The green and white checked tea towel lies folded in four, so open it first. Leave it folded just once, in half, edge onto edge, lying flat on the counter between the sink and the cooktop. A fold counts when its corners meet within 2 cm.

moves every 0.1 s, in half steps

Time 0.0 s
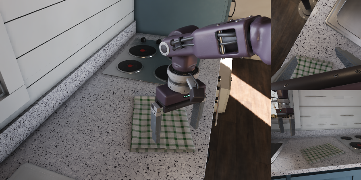C536 R529618358500600500410500457110e558534306

R500500500500500500494
R499512513500496500500
R496532532500490500477
R493548545500478500500
R492554551500466500475
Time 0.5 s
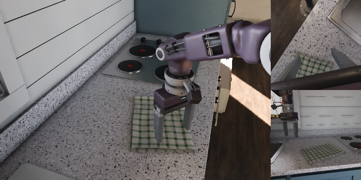C536 R528625365500600500415500447077e554536311

R492556551500454500500
R494556551500448502473
R494556551500442502500
R494556549500438502494
R493556547500438500500
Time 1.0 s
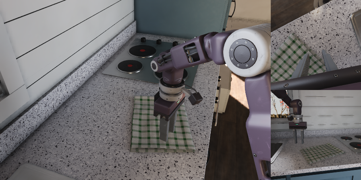C536 R527640378500600498451499413037e549543327

R493558547500440500500
R493560545500446502500
R493560545502452501500
R495562538502462501500
R495560530502474501500
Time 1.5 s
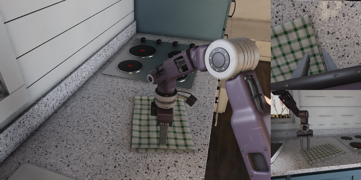C536 R525656389500600498492498400037e547554342

R497546519502486501500
R498520507
R500504502500500500500
hold
hold
R500502498
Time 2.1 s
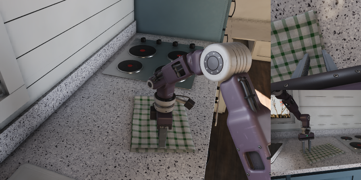C536 R525661391500600498496498400037e547558346

R498508492
R497516486
R498522490
R499524496
R500520500
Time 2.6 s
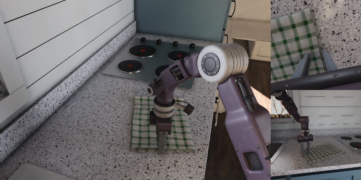C536 R524664389500600498496498400037e545559347

R500512500
R500506500
hold
hold
R500506502500500500492
R500504502500500500490
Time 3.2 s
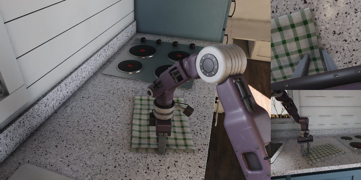C536 R524666389500600499496499400036e545559347

R501504504498500500490
R501504504498500500490
R500504502498500499490
R501506504500500498490
R501506504500500500491
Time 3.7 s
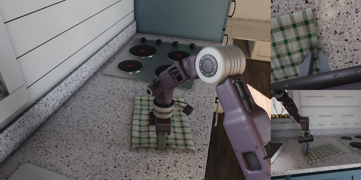C536 R524666390500600499496499400012e545560347

R501506504500500500492
R501508504500500500495
R500508502500500500495
R500508500500500500495
hold
hold
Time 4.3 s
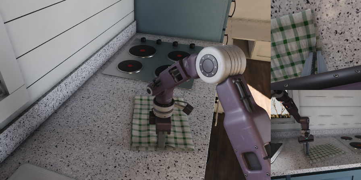C536 R524665391500600499497499400008e545559347

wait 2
R500510500
R500508500
R500506500
R500504500
R500502500
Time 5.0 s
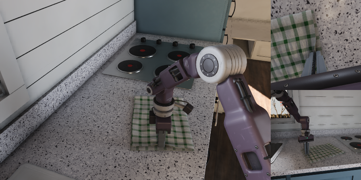C536 R524665391500600499497499400006e545559347

R500500500
R500498498498500500490
hold
hold
R500502500
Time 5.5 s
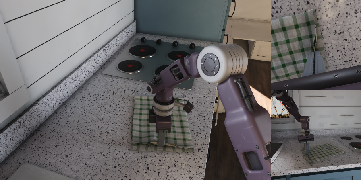C536 R524664391500600498497498400003e545559347

hold
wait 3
R500512500
R498520499500502500500
R477520498505514503500
R500500500500500500500
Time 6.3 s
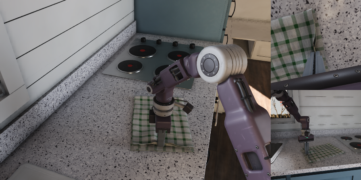C536 R523664391499600500493500400003e544559347

hold
hold
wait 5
R500508500
R500512500
R500514500
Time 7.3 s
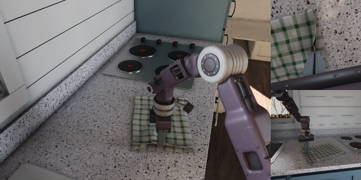C536 R524664391500600499496499400003e546559347

R500518500
hold
R500500500
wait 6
R500506500
R496508501500502500500
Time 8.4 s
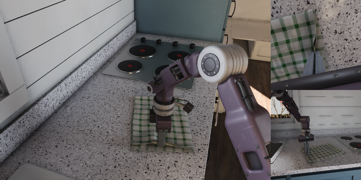C536 R524664391500600498496498400003e546559347

R475508500503514503500
R452506500508526506500
R434506498508530508500
R423506499507532511500
R418506500505534511500
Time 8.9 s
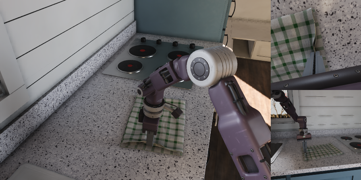C536 R512664391495600504476503403003e539560344

R416506501505532513500
R415506499503530514500
R413506499504530516500
R413506499504530516500
R413506499504530516500
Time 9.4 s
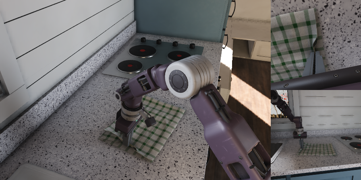C536 R491664391486599511450502413003e528563341

R416506501502528516500
R416506501502526516500
R414506501502526516500
R419504500502524516500
R448506499
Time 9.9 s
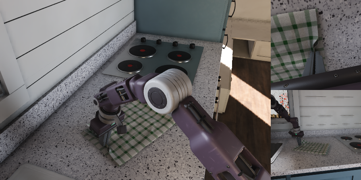C536 R472664392478596516433497426003e518570337

R477506498
R494506500500502502500
hold
hold
hold
R465506499500508506500
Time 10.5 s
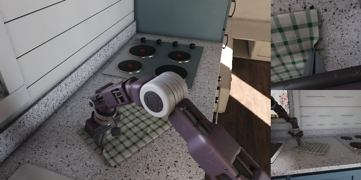C536 R467664392476595518430496429003e517570337

R432508501501518512500
R416508501502520514500
R414508501500520515500
R414506501500520516500
R416506501502518516500
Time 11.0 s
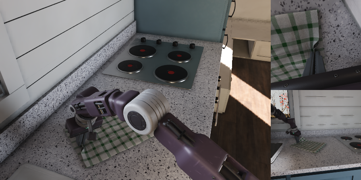C536 R448664392469592523420488442003e508580334

R416506501502516516500
R416506501500516516500
R422506501500516516500
R435500502500514515500
R472472503501508510500
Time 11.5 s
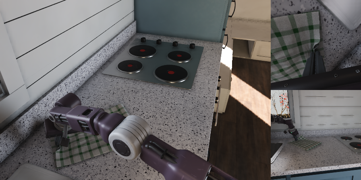C536 R428664393461588528415478453003e500597332

R505438503
R524408506502500501500
R527402510
R518436508501502498500
R507476504
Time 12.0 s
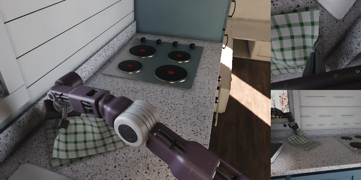C536 R432645394460587530414477454003e504584331

hold
hold
hold
hold
hold
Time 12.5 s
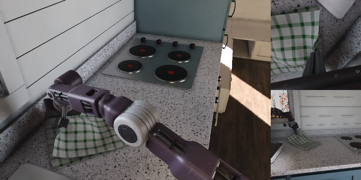C536 R432644394461587531414477454003e504584331

hold
hold
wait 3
R521460509
R542422518501500498500
R558404526503502495500
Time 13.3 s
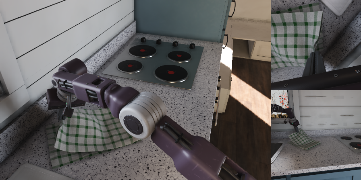C536 R438634397461587531414478454003e507579332

R564412531503502495500
R570420534505502495500
R577426536504502493500
R584434537506504490500
R587442540506504490500
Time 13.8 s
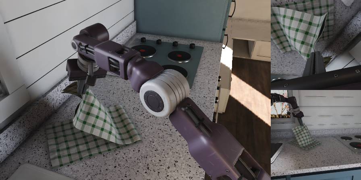C536 R458614406467587536412485455003e517568334

R591450543505504488500
R593458542503504489500
R598464543504504491500
R598472545504504491500
R600478545503504489500
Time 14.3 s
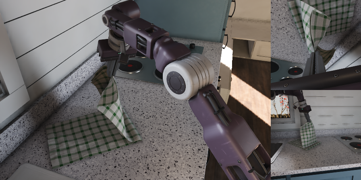C536 R480605417474588539410493457003e528561338

R603484546501502489500
R603492546500502492500
R603498546500502494500
R603504546500504494500
R600512545
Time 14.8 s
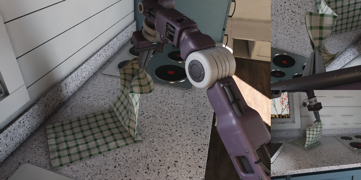C536 R510603430481590540409499459003e539560345

R600520545499502496500
R600526543499502496500
R597534541
R598542543500500498500
R593548540498500499500
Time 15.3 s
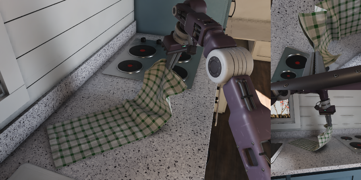C536 R533611440483590539409500459003e552564353

R590554539
R584562537500502500500
R579570534
R574578531
R567584528
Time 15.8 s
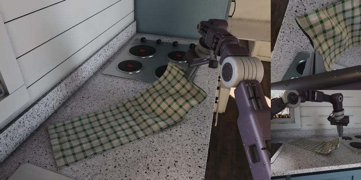C536 R557631450482591538409499459003e564573362

R556590525500500498500
R549596523498500499500
R537598517
R528596513498502499500
R517586508497500497500
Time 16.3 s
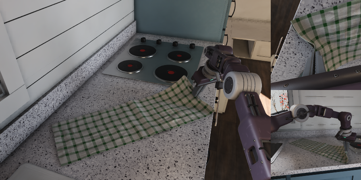C536 R567654455483592536409499459003e570587369

R509566504497500497519
R504540501
hold
R499488496
R498468492
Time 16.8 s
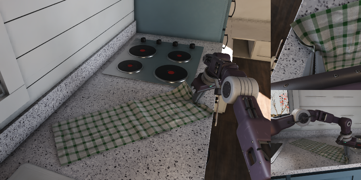C536 R568662455484592535409500459003e570591370

R499450488
R501438479
R501426465
R501416448500500500540
R501414430500500500540
